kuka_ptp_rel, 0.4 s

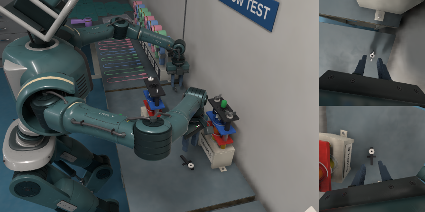R joints 98 45 -107 98 -86 78 -66, 477 -220 98, -1 0 -100, -89 -46 1, 36. L joints 90 32 -109 57 -79 74 -71, 596 282 48, 0 0 -100, 100 -7 0, 31. Torso joints 325. Base. Camera 159 -887 790, 23 78 -58, 96 -27 3

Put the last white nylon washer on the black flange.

R: PTP_REL {A1 -3.22, A2 0.43, A3 -3.47, A4 -2.87, A5 -2.17, A6 -5.38, A7 -2.89}
